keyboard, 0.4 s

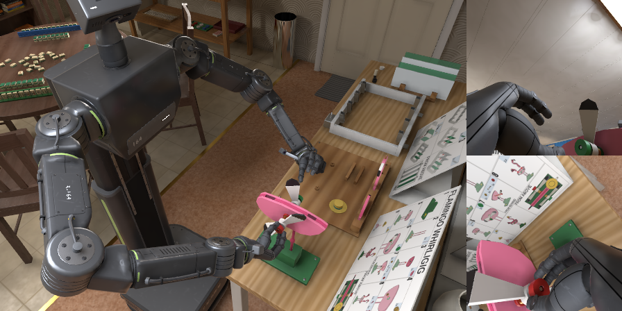R 84 764 501, 56 0 83, 38 89 -25, 19, tips 12 22 105, 20 53 105, 5 55 106, -9 35 47, -18 35 43. L 181 760 687, -33 0 -94, -43 89 15, 36, tips 13 -15 105, 20 -64 106, 5 -64 106, -8 -34 55, -18 -33 50. Base. Camera 981, -3 70 71, 100 4 0

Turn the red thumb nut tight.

R> w2 k16 l24 z12 thumb 0 -8 -1 index 0 9 0 middle 0 8 0 ring 0 0 2 little 0 -1 2 L> x1
